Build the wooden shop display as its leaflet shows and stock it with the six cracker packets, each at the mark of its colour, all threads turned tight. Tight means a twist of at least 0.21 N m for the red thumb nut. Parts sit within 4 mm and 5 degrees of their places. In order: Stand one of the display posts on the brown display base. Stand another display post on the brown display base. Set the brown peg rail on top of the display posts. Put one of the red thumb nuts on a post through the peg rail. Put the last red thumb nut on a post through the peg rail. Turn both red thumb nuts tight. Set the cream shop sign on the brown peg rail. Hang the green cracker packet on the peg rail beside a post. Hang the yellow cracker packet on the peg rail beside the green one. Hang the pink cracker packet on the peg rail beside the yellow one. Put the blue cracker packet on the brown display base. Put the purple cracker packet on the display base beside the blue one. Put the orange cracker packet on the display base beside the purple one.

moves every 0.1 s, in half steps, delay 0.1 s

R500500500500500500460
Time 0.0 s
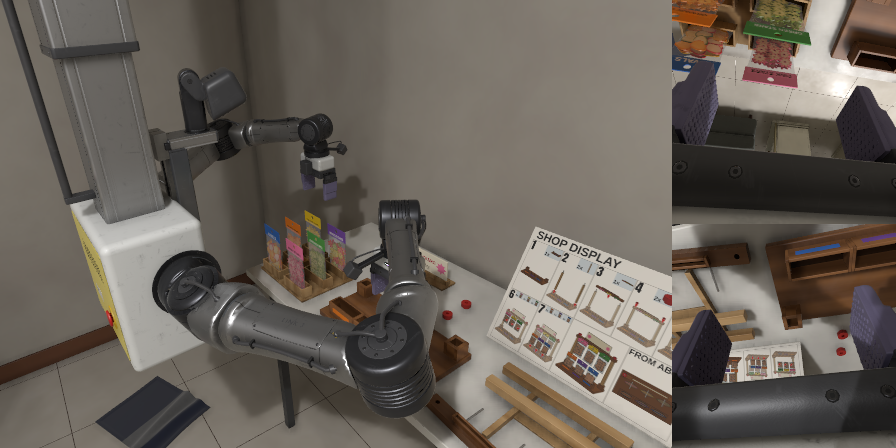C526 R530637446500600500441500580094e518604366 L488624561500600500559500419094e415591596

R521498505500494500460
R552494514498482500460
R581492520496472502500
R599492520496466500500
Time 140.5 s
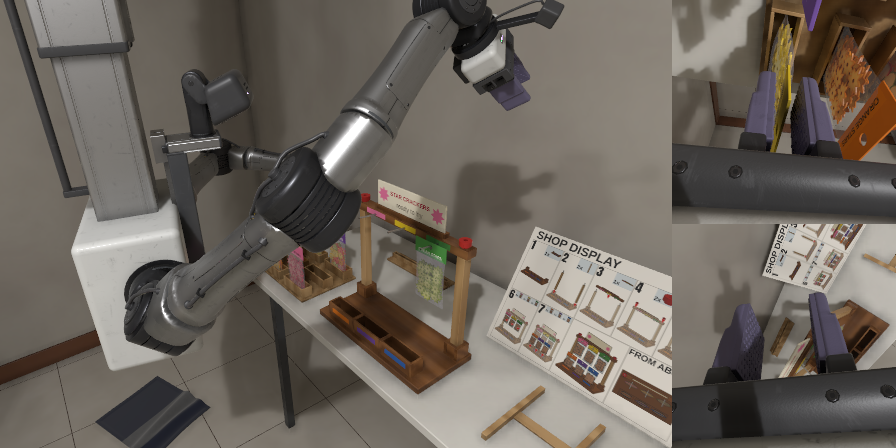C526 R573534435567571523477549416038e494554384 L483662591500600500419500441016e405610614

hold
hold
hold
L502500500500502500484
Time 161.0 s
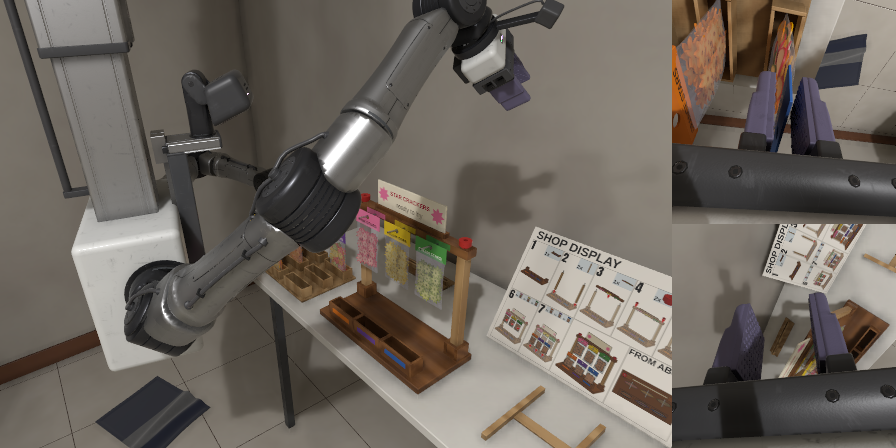C526 R573534435567571523477549416038e494554384 L452663570500600500419500441016e384613615

hold
hold
hold
hold
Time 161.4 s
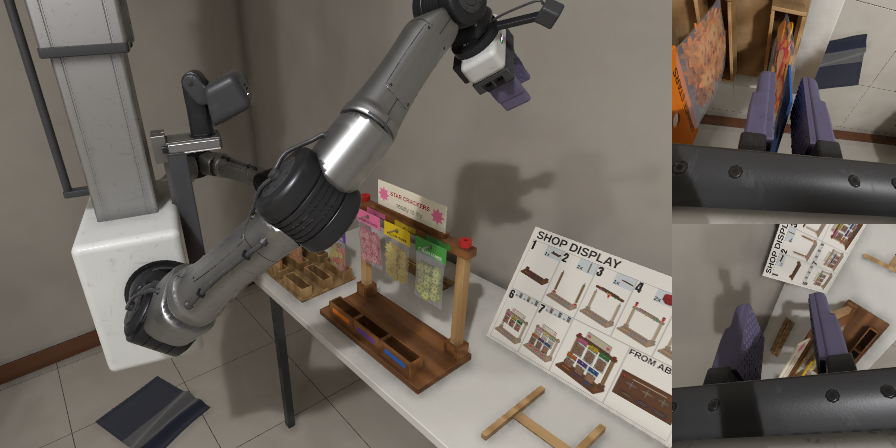C526 R573534435567571523477549416038e494554384 L452663570500600500419500441016e384613615

hold
hold
hold
hold
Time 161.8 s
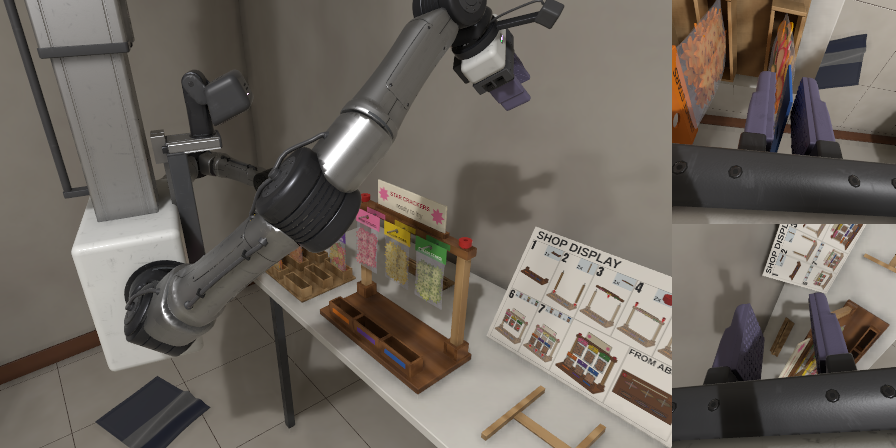C526 R573534435567571523477549416038e494554384 L452663570500600500419500441016e384613615

hold
hold
L500500500500500500484
hold
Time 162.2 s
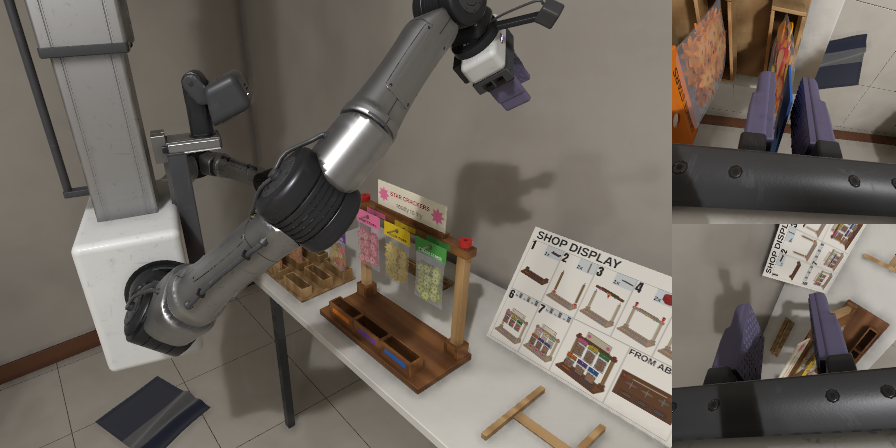C526 R573534435567571523477549416038e494554384 L452663570500600500419500441016e384613615

hold
hold
hold
hold
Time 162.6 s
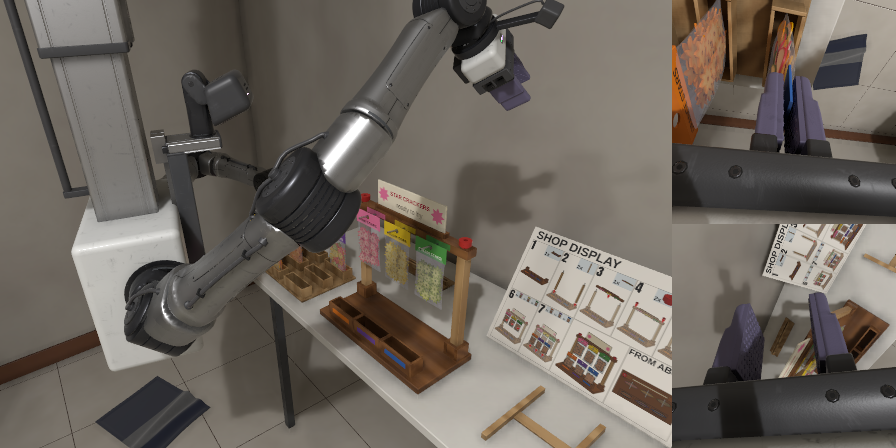C526 R573534435567571523477549416038e494554384 L452663570500600500419500441002e384613615

L500496500
L500472500
L502444498
L513422488
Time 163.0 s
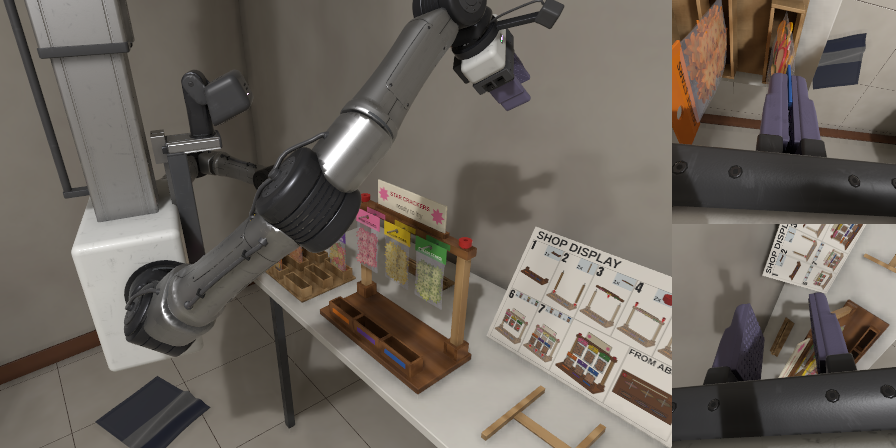C526 R573534435567571523477549416038e494554384 L452659569500600500419500441001e384612615

L525418473e546458498
L542420452e578448494
L555428437502502500500
L561438422
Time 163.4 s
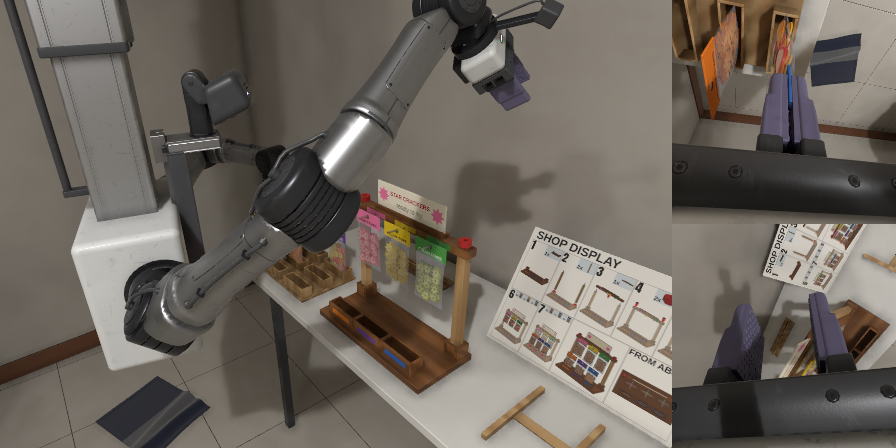C526 R573534435567571523477549416038e494554384 L460641561500600500419501441001e398602614

L562446416
L562454414
L563462411e609448454
L563470407
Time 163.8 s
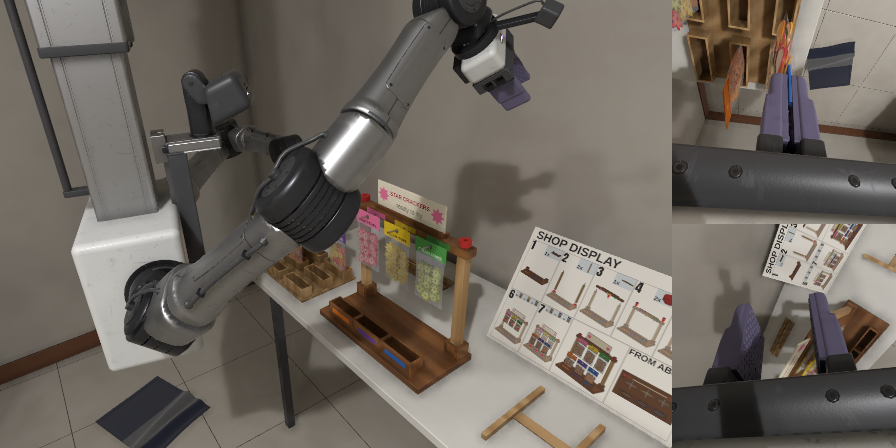C526 R573534435567571523477549416038e494554384 L472632543500600501419501442001e421592607

L565474405502500498500
L565480405
L565484405
L565490405e589476422
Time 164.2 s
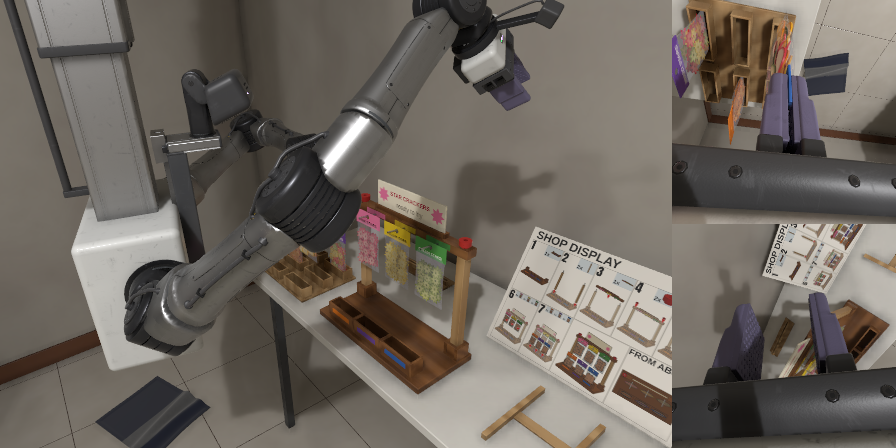C526 R573534435567571523477549416038e494554384 L485627524501600502419502442001e443585593

L564494403e582476417
L565498405500500498500
L564502403
L567506405
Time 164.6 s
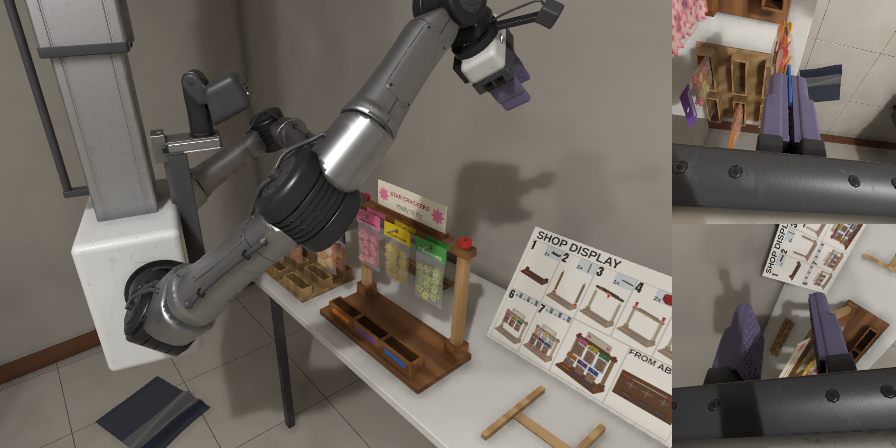C526 R573534435567571523477549416038e494554384 L499627504501600502419502442001e459582575

L567510405502500498500e562498403
L567514407e556502402
L567518407e552508399
L567524411500500498500
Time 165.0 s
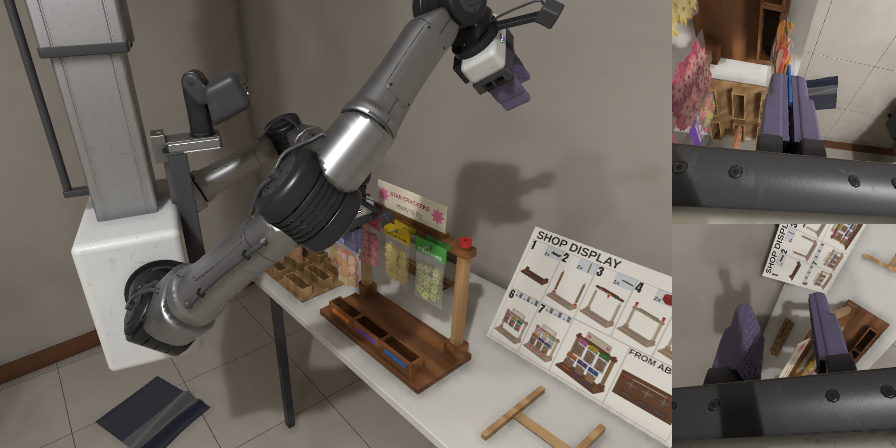C526 R573534435567571523477549416038e494554384 L510628487501600503419503442001e469582560

L569528411500500496500
L570534415
L570540419
L572550430e524538400
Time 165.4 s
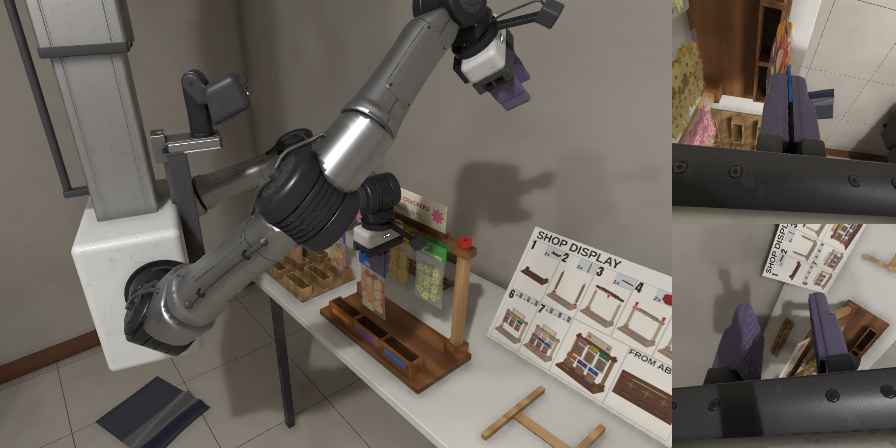C526 R573534435567571523477549416038e494554384 L526636466502600503419503441001e479589533

L567556443
L550554467
L531544488500498498500
L514532502
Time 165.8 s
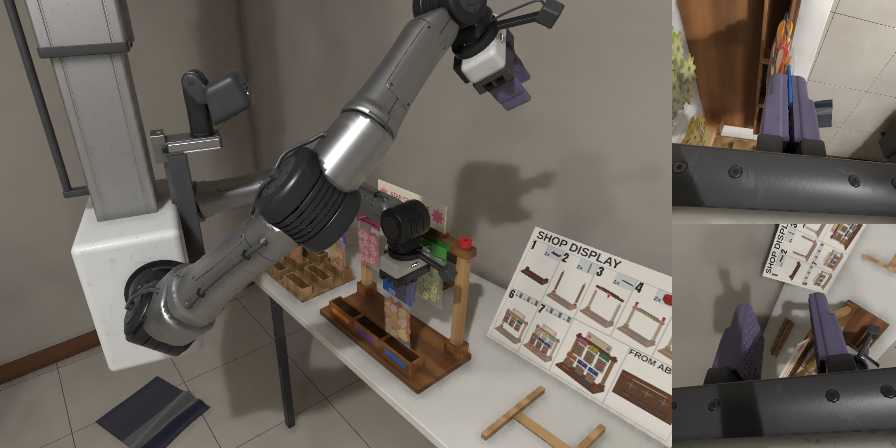C526 R573534435567571523477548416038e494554384 L536646458503600502419503441001e482597519

L506522503
L502510502
hold
hold
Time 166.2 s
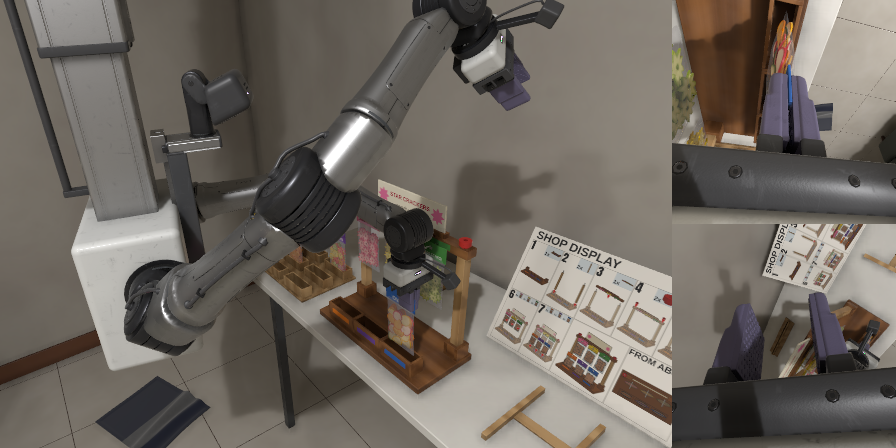C526 R573534435567571523477549416038e494554384 L537649458503600502419504441001e482599519

L500500502
L500504502500500498500
L500510502
L500512502
L500512500
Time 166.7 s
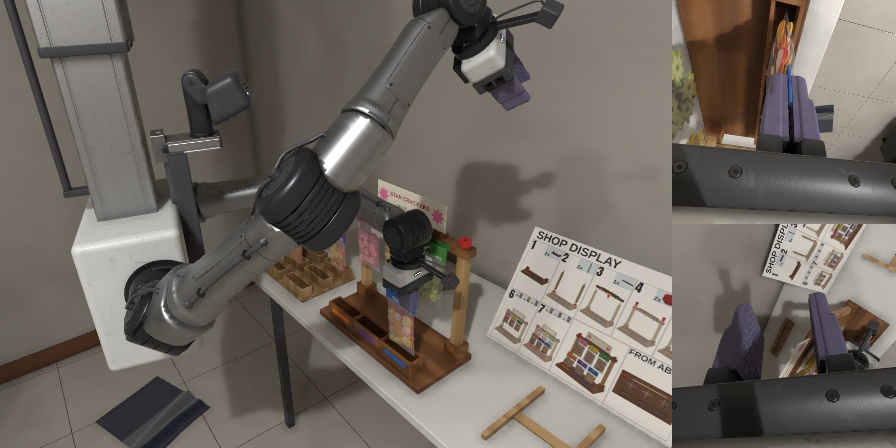C526 R573534435567571523477549416038e494554384 L537650458504600502420505441001e483599520

L500512500
L500514500
L502512502
L502512500
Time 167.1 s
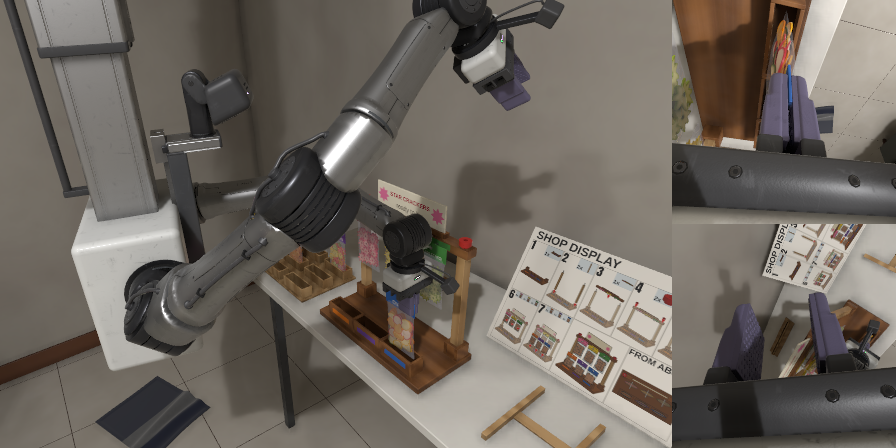C526 R573534435567571523477549416038e494554384 L537653458504600502420504441001e483601520

L500512500
L500512500500500502500
L500512502
L502512500
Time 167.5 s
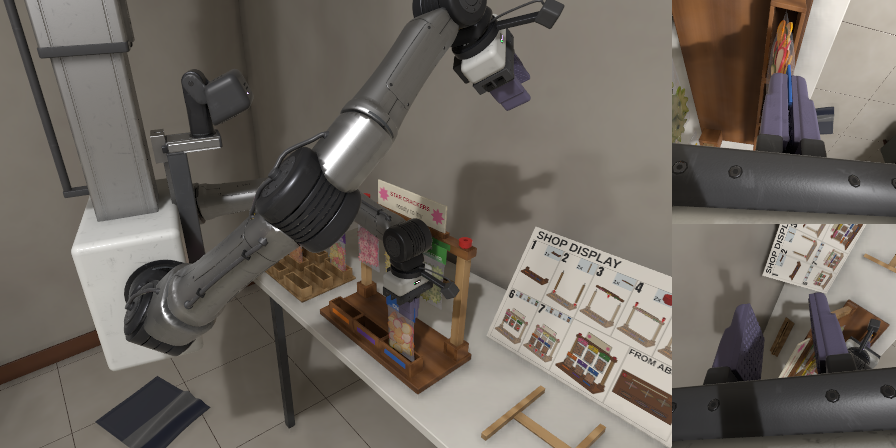C526 R573534435567571523477549416038e494554384 L537655458503600502419504441001e483602520

L502512502
L500512502498500500500
L500512502
L500510500
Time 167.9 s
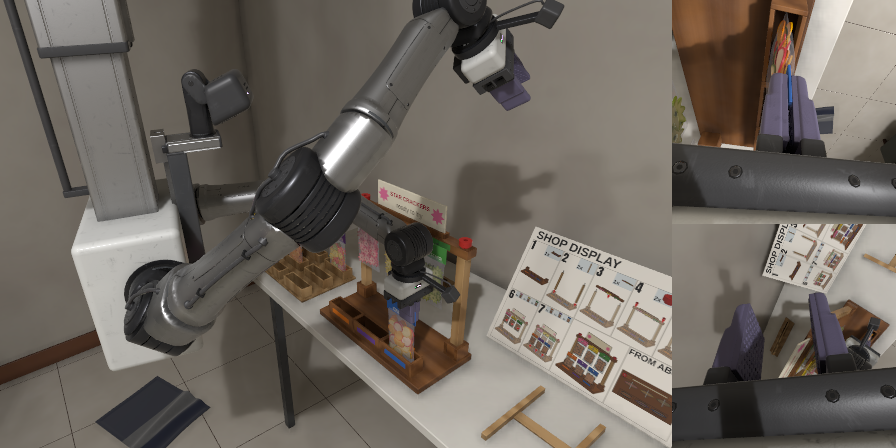C526 R573534435567571523477549416038e494554384 L537658459503600502419503441001e483604520

L502510500500500502500
L502512500
L500512500
hold
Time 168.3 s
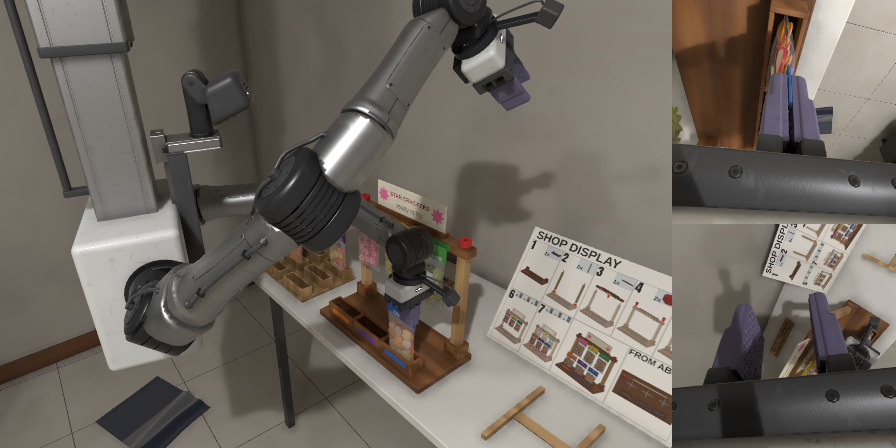C526 R573534435567571523477549416038e494554384 L537660459502600502419502441001e483606520

L500502500
hold
hold
L500500500500500500515
hold
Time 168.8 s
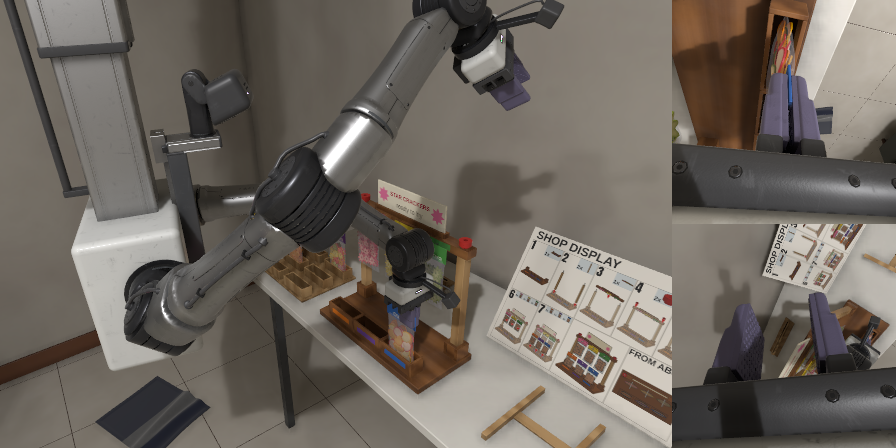C526 R573534435567571523477549416038e494554384 L537660459502600502419502441001e483606520

hold
hold
hold
hold
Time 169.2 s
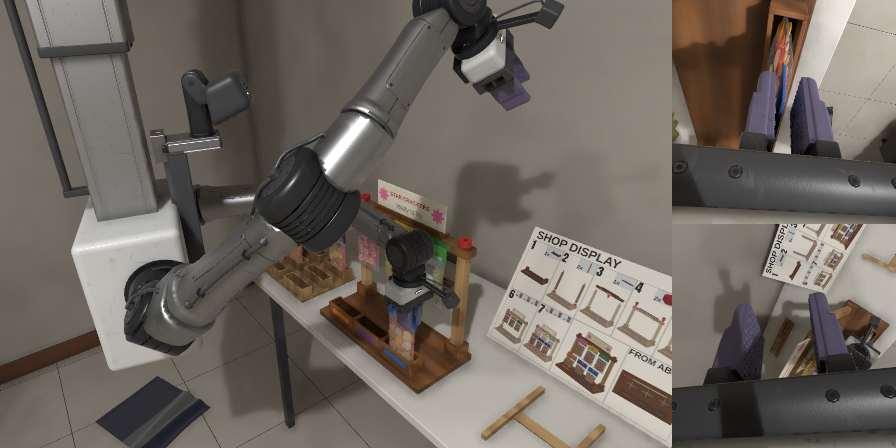C526 R573534435567571523477549416038e494554384 L537661459502600502419502441016e483606520

L500494500
L500470500e498478498
L494444503e495458505
L478428515500500498500
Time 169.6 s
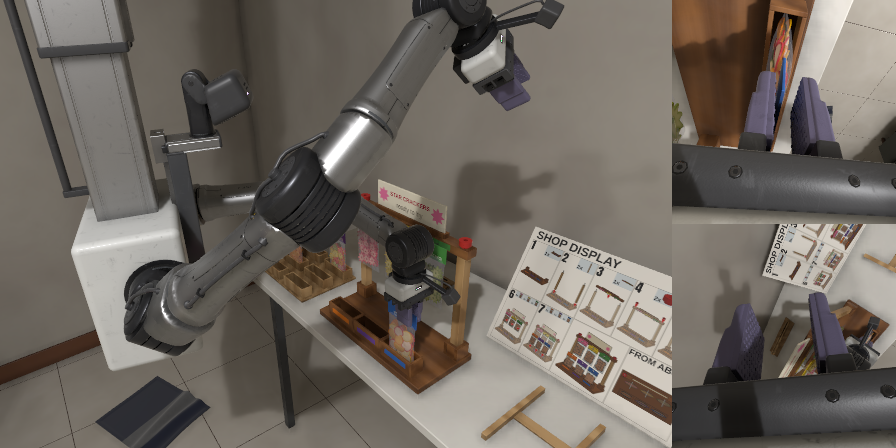C526 R573534435567571523477549416038e494554384 L537655459502600502419503441016e483602520

L456430534500502496500
L438438552501502494500
L430446567503502494500
L431454575501502494500e467450603
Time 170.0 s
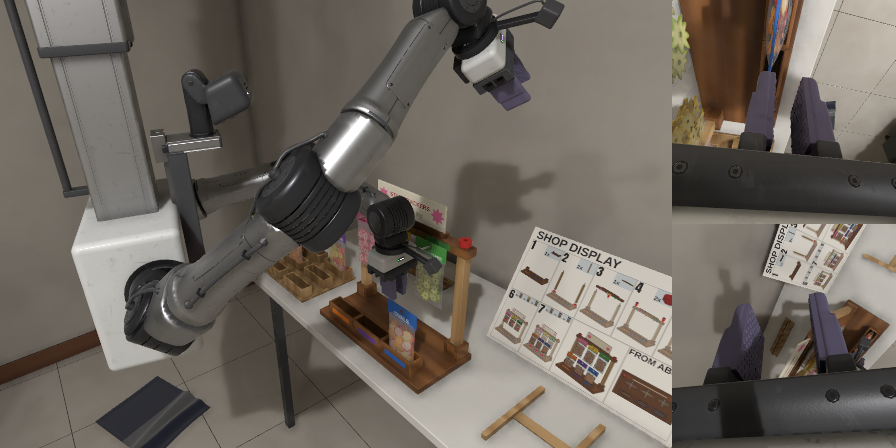C526 R573534435567571523477549416038e494554384 L526642468506600502419507442016e480591536

L434462583501502494500
L437468589
L439474594502500498500
L444480600502500498500e446482600
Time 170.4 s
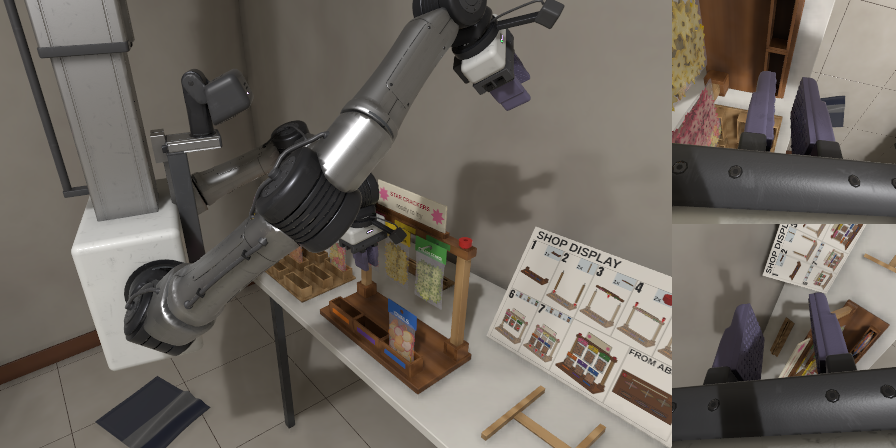C526 R573534435567571523477549416038e494554384 L513635486510599503419510442016e471584557

L448486603e440486598
L451492605500500500500e436496597
L457496606e433506595
L461504610e431514591
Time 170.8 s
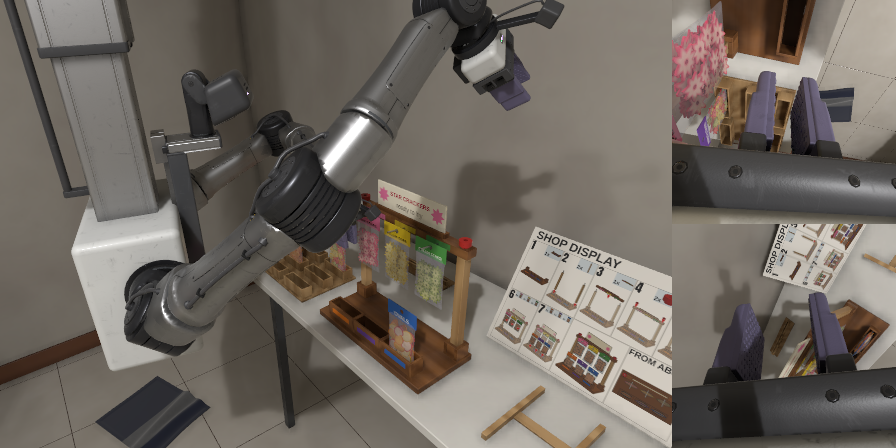C526 R573534435567571523477549416038e494554384 L503632507512599503419511443016e458583577

L468508611e428520586
L472516610e425526580
L476520612500500504500e424528572
L482524611499500504500e427532564
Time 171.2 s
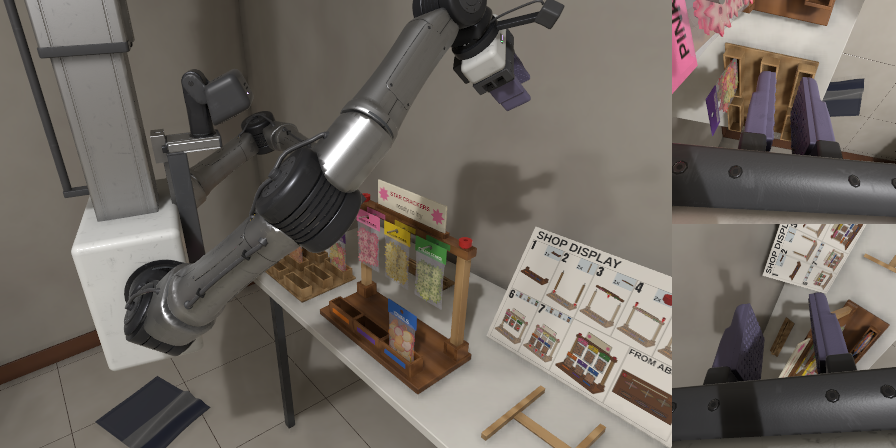C526 R573534435567571523477549416038e494554384 L497635529511599503419511443016e443588593

L490528610499500504500e432534555
L497536605499500506500e441536546
L505544602499500508500e452538536
L514550593497498508500e469536524
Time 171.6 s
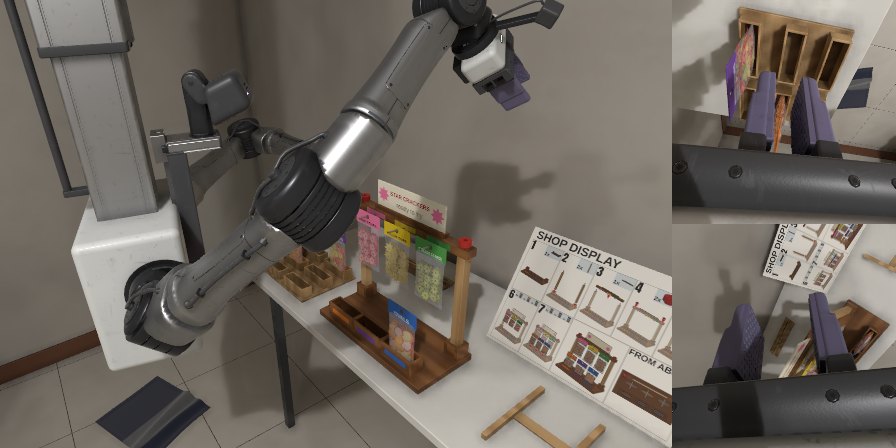C526 R573534435567571523477549416038e494554384 L497642551507600501418506443016e431595603

L520552582497498508500
L521546558499498508500
L519534536499498506500
L514520518500500504500
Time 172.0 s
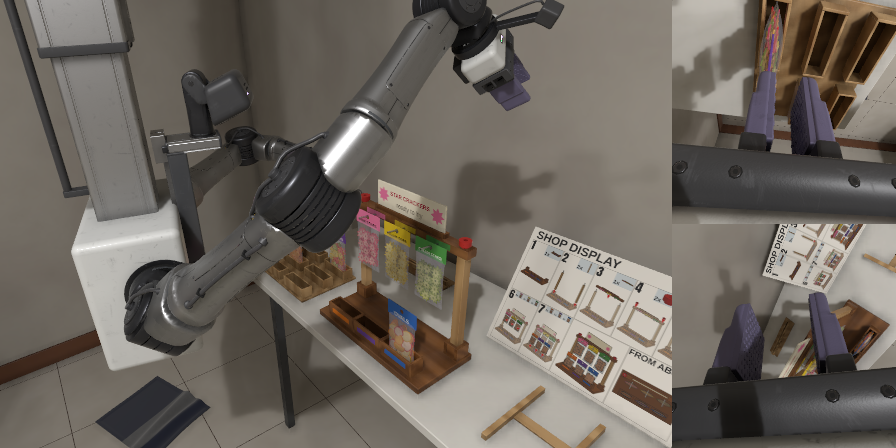C526 R573534435567571523477549416038e494554384 L500651564501600499419500441016e429601605

L509514511500500502500
L505506505
hold
hold
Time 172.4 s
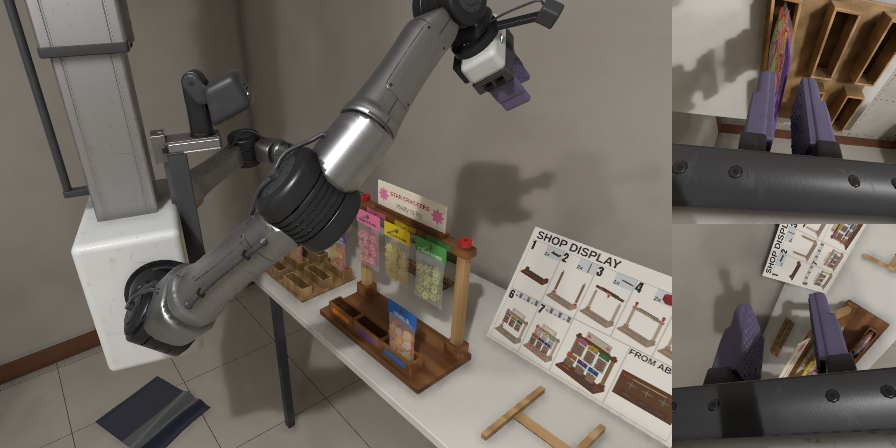C526 R573534435567571523477549416038e494554384 L502653566500600499419500442016e430602605

L500502500
L500520500
L500538500502498500500
L498544498
L500536498
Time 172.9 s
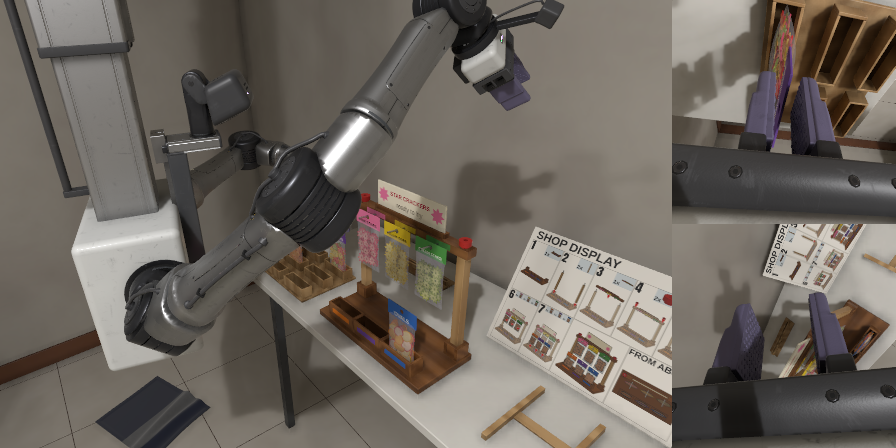C526 R573534435567571523477549416038e494554384 L502659566500600500419500441016e431604605

L500524500
L500516500
L500508500
hold
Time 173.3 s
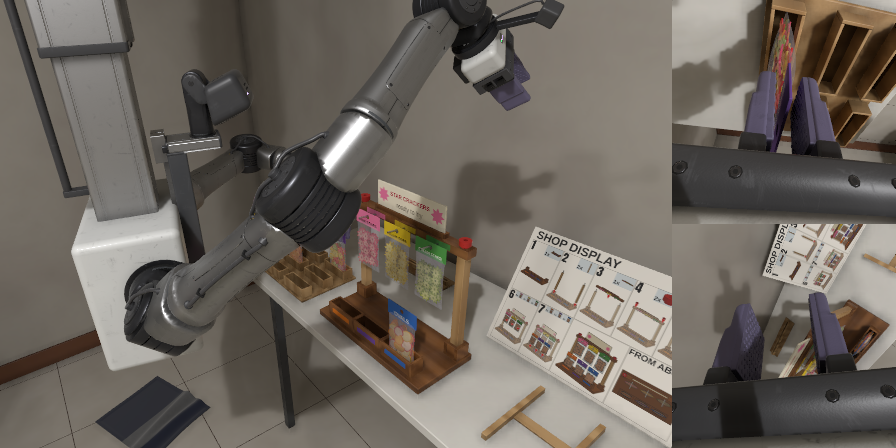C526 R573534435567571523477549416038e494554384 L502663565500600500419500441016e431606605

hold
hold
L500500500500500500484
hold
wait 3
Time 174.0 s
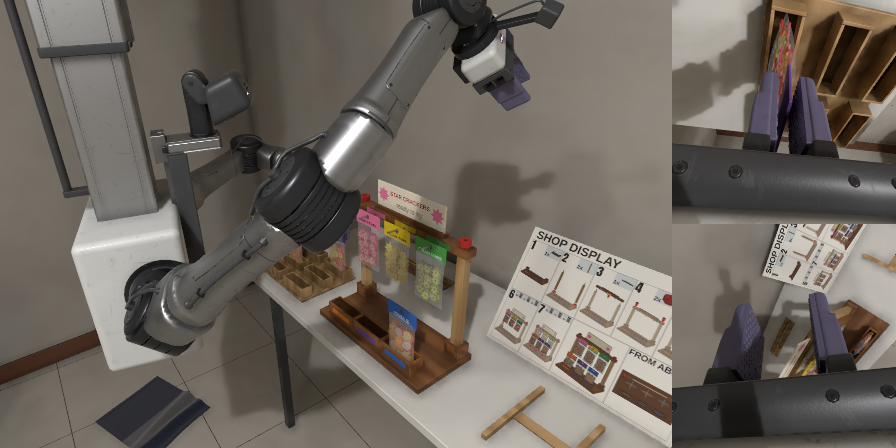C526 R573534435567571523477549416038e494554384 L502663565500600500419500441004e431606605

hold
L500484500
L500456500e496474499
L499428494e496462497
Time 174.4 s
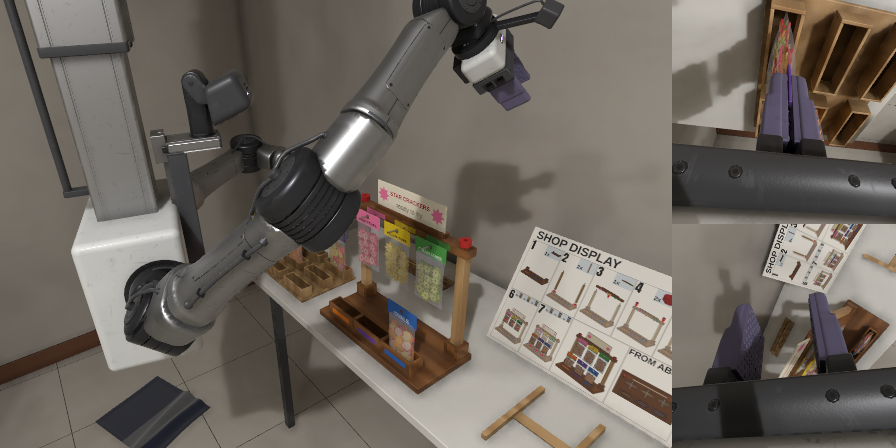C526 R573534435567571523477549416038e494554384 L502659565500600500419500441001e431604605

L496412484e497458494
L491410463e505458489
L488412437502498500500e516454482
L486426417e525456477
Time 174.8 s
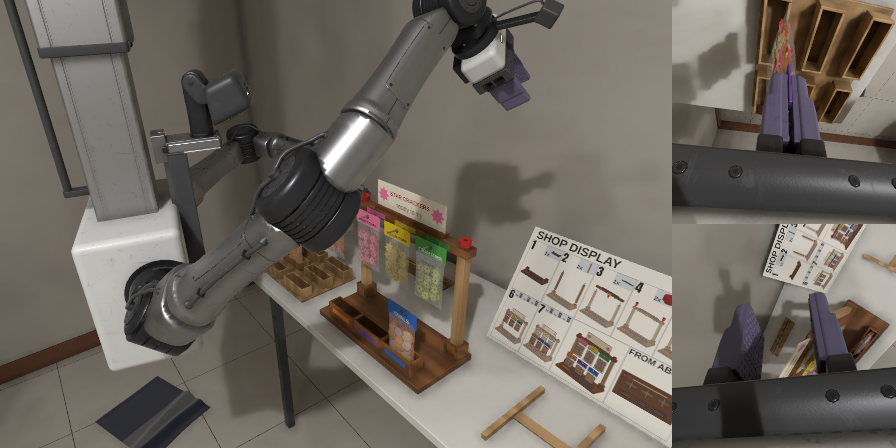C526 R573534435567571523477549416038e494554384 L500644560501600500419501441001e430598604

L486438403502498498500e534458469
L487454395e542458463
L490468386
L495480384500500500500
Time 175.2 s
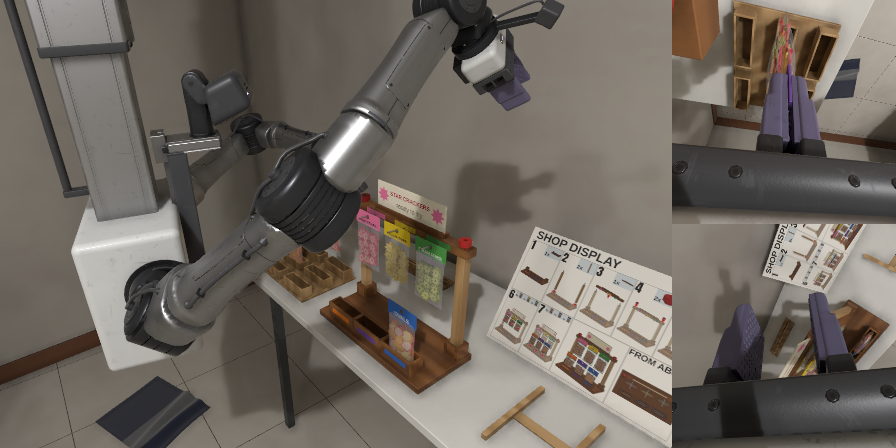C526 R573534435567571523477549416038e494554384 L497631538502600502420502440001e440587596

L501490383
L510500384500500498500
L516510385e571484425
L526518388e572488416
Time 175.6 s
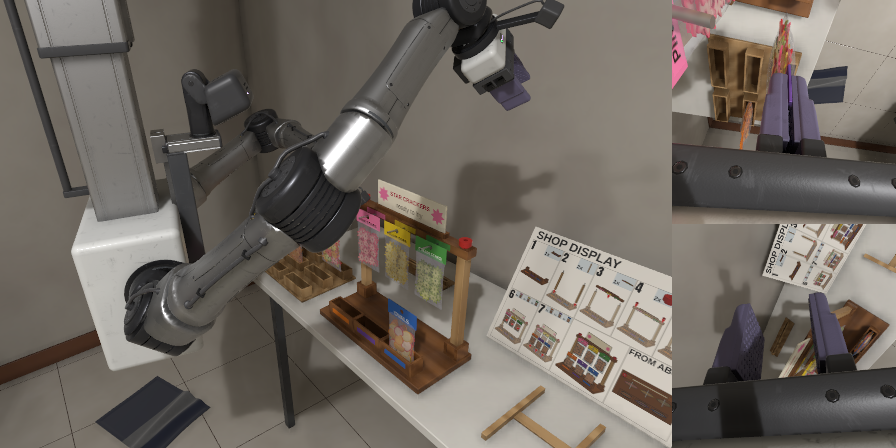C526 R573534435567571523477549416038e494554384 L499631514502600502420503440001e454583582

L537524393500502500500e571498410
L548532397e567510411
L556536404500502498500
L566540415
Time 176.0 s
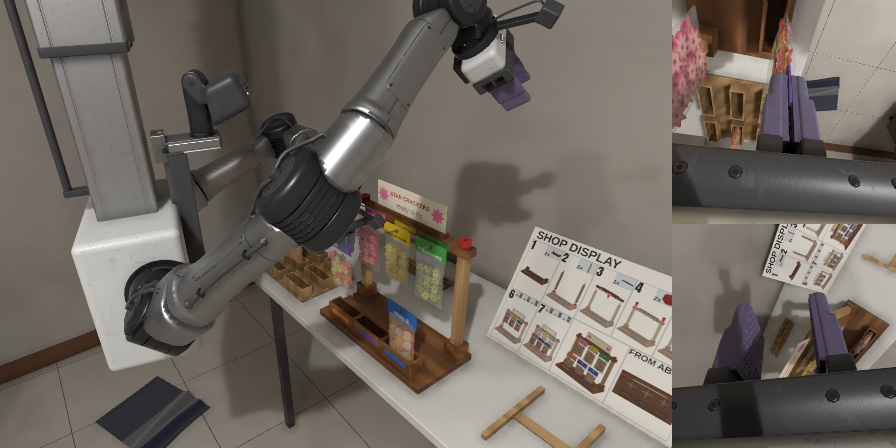C526 R573534435567571523477549416038e494554384 L507637492502600502420503440001e468584563

L573542426
L565540443
L548536464
L528530482
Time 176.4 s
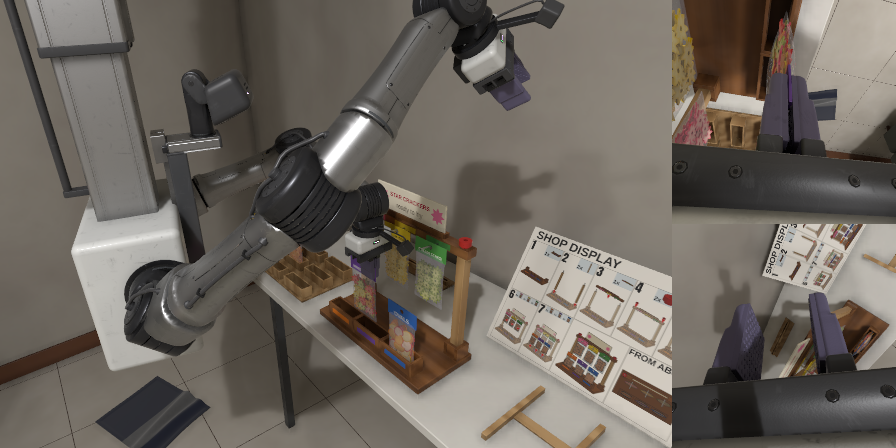C526 R573534435567571523477549416038e494554384 L520645480503600502420503440001e476591549

L512524497e505508491
L504514501
L502506502
hold
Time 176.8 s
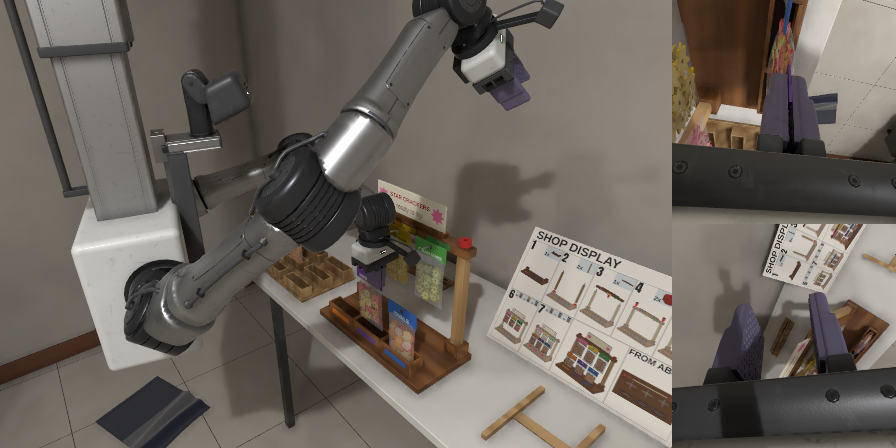C526 R573534435567571523477549416038e494554384 L521648479503600502420504441001e477592547

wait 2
L500502500502502500500
L500506500
L500510500
L498512500
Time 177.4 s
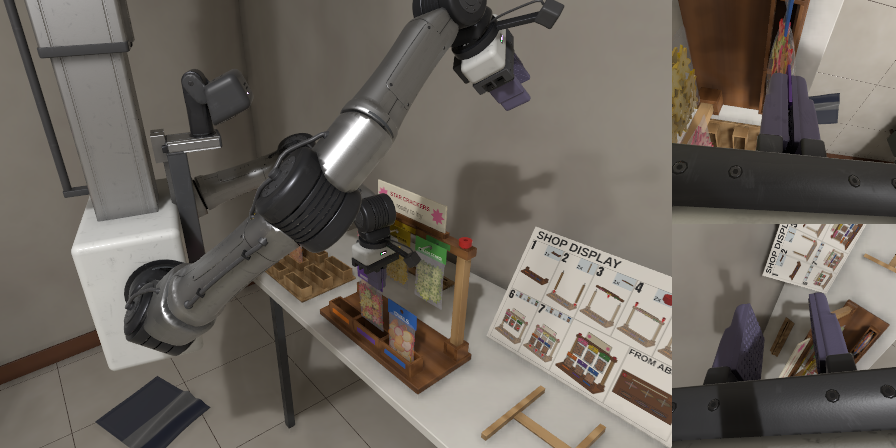C526 R573534435567571523477549416038e494554384 L521649479503600503419504441001e477593547

L500514500
L500514502
L502512502
L500510500
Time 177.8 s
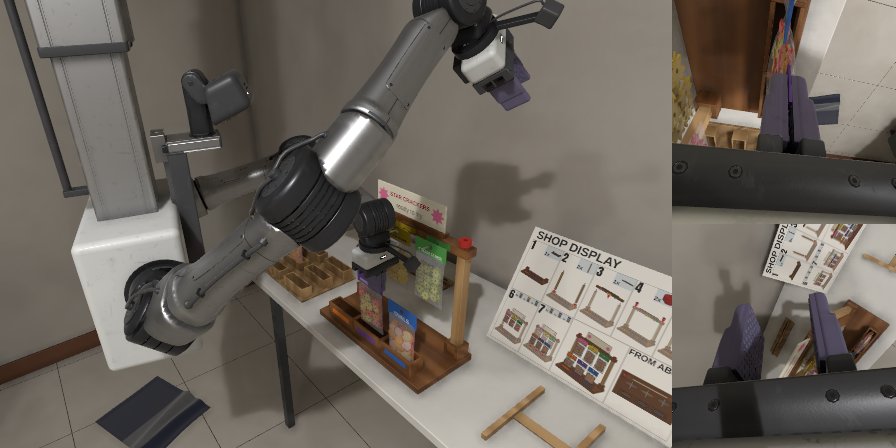C526 R573534435567571523477549416038e494554384 L521652479503600503419504441001e478594547

L500512500
L500512500
L502512502
L502512502
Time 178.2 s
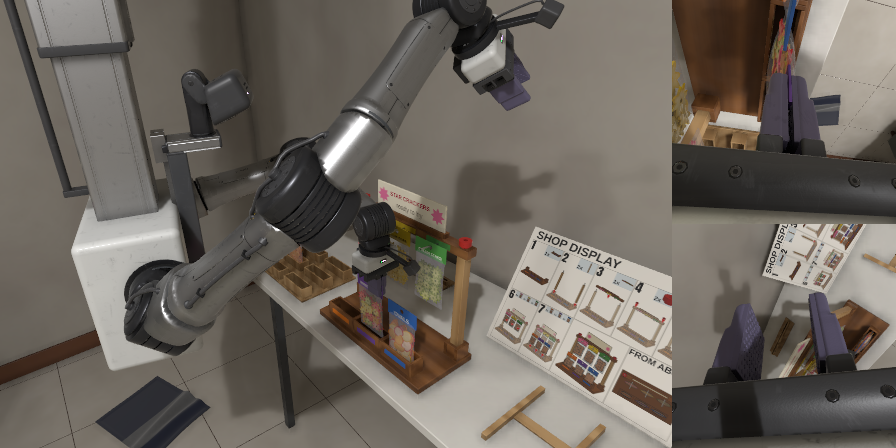C526 R573534435567571523477549416038e494554384 L521654479503600503419504441001e478596547

L500512500498500500500
L500512500
L500512500
L502512502500500502500
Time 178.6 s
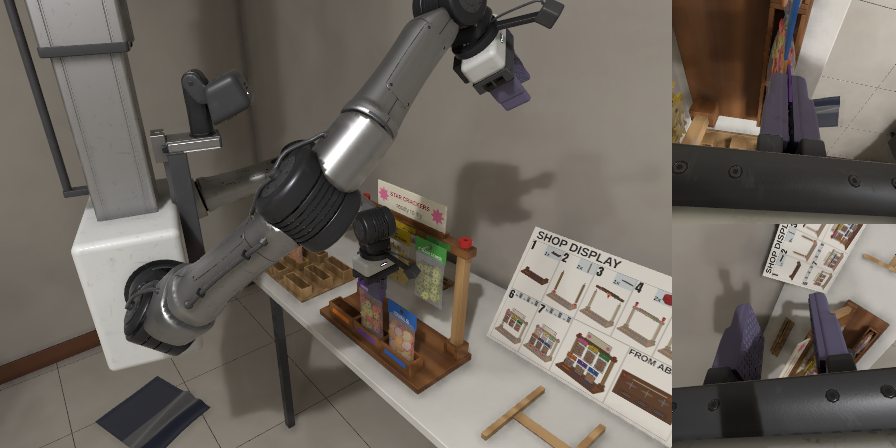C526 R573534435567571523477549416038e494554384 L522657479503600502419504441001e478597548

L502510500
L502512500
L500512500
L500512502498500500500
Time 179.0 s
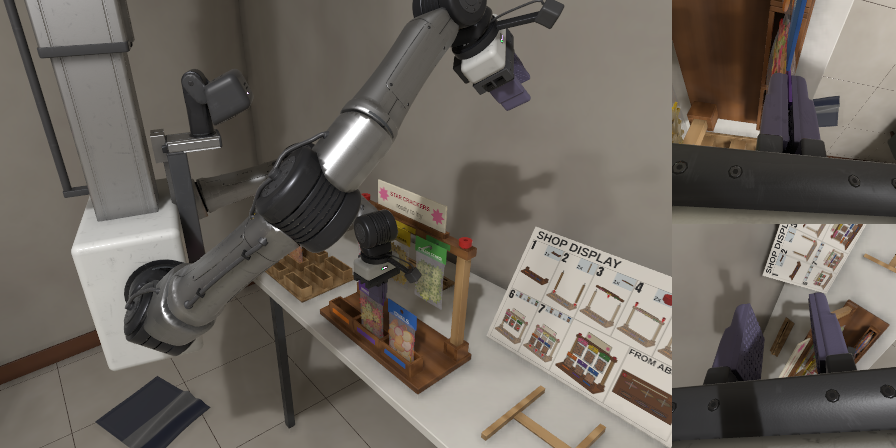C526 R573534435567571523477549416038e494554384 L522659480502600502419503441001e479599547

L500510502
hold
hold
L500500500500500500515
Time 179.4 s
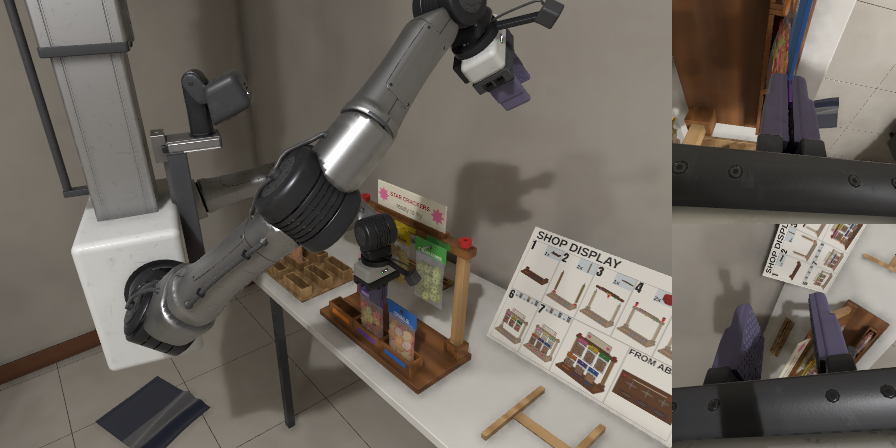C526 R573534435567571523477549416038e494554384 L522661480502600501419502441001e479600548

hold
hold
hold
hold
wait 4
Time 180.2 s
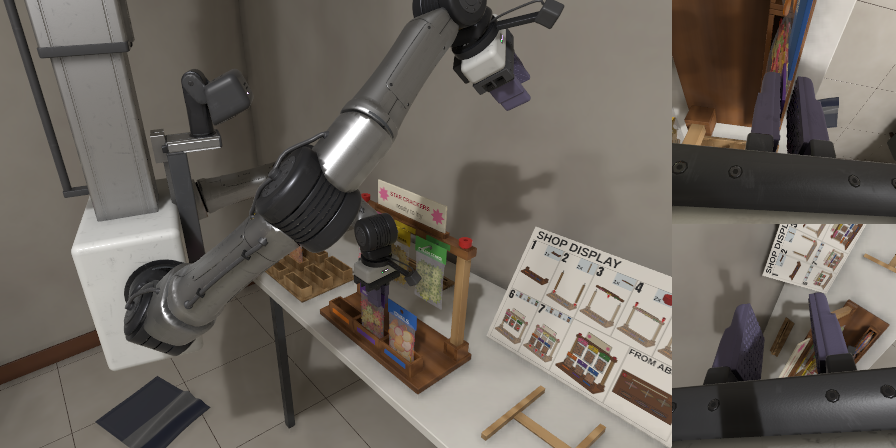C526 R573534435567571523477549416038e494554384 L522661480502600501419502441016e479600548

hold
L500496500
L500472498
L496444500e492462501
L478426515504500503500
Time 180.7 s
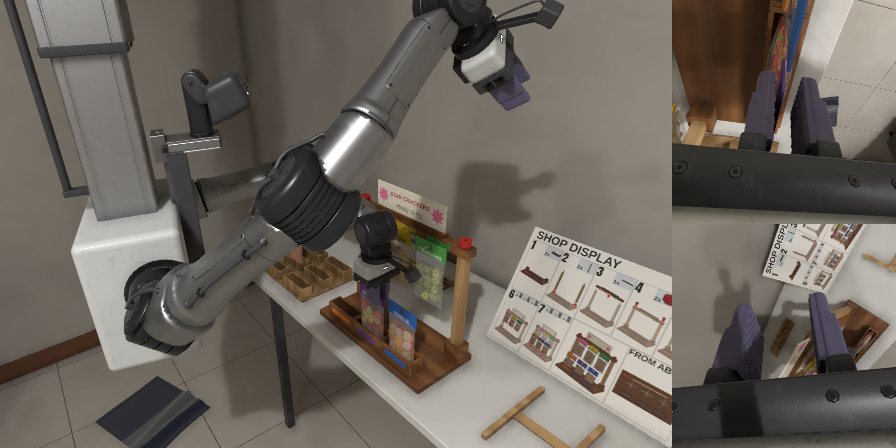C526 R573534435567571523477549416038e494554384 L522655480502600501419502441016e478597548

L454426534507500505500
L434436553509498507500
L424446568511498507500
L424460582511498509500e453462572
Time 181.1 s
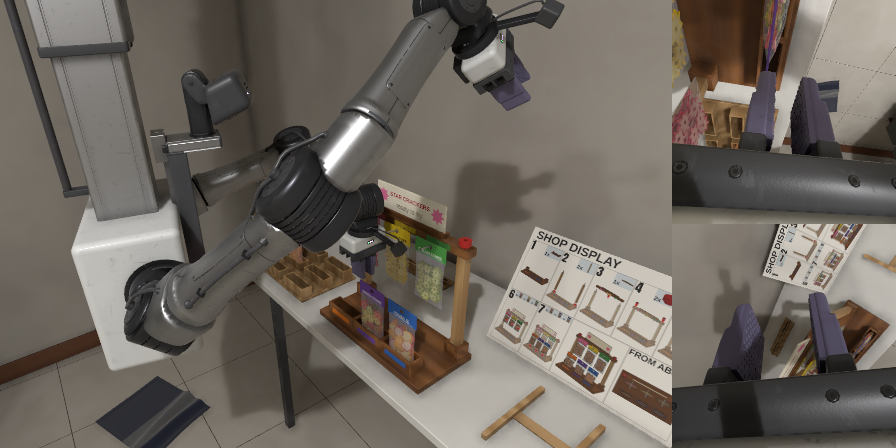C526 R573534435567571523477549416038e494554384 L510642489499600507420503441016e472587557

L427468590509500509500e445466577
L431478595509500507500e442476580
L434486601509498507500e438488582
L439494604509498507500e434498585
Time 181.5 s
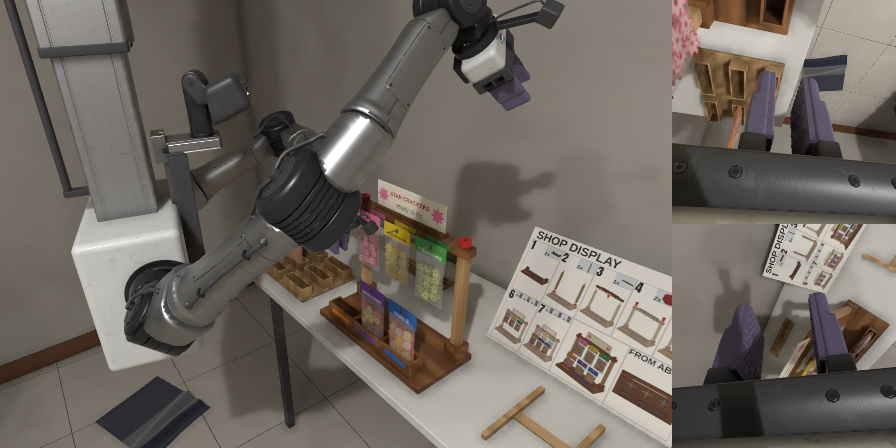C526 R573534435567571523477549416038e494554384 L496636508494599513420503440016e460582574

L443500606507500507500e432504581
L447506607507500507500e427508578
L449512611507500507500e423516576
L453518611507500507500e422522570
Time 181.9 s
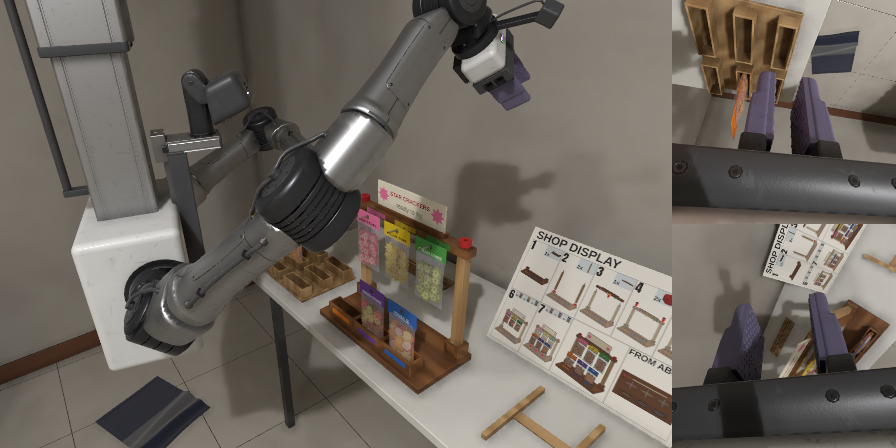C526 R573534435567571523477549416038e494554384 L485637530490598518420503440016e445583590

L455520610507500507500e420526567
L457524608507500507500e417528561
L457526610505500505500e414532555
L459530610507500505500e415534549
